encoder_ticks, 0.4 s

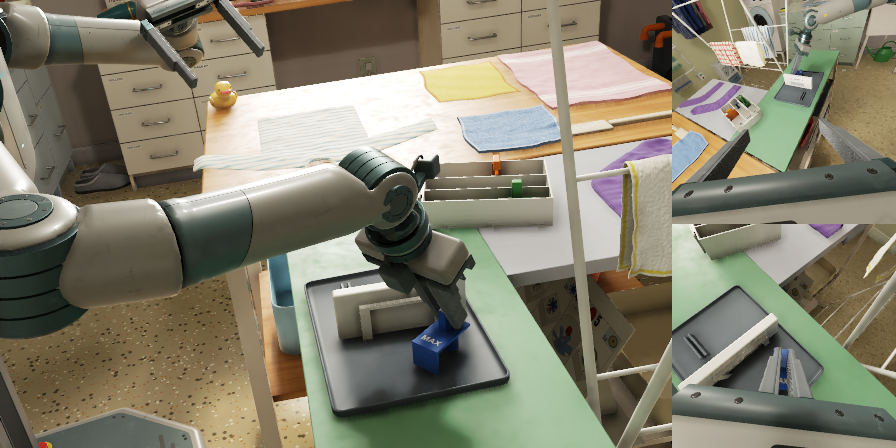R joints 71 80 -79 95 -87 56 -14, 613 -547 61, 40 21 -89, 45 -89 0, 11. L joints 67 27 -42 141 -109 89 27, 473 -22 289, 35 -70 -62, -92 -37 -10, 128. Torso joints 681. Camera 281 -1240 627, 24 84 -48, 94 -33 -11
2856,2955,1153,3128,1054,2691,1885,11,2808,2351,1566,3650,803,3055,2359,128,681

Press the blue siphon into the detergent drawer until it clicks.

2956,2937,1156,3146,1034,2788,1972,0,2808,2352,1567,3649,804,3055,2358,128,681
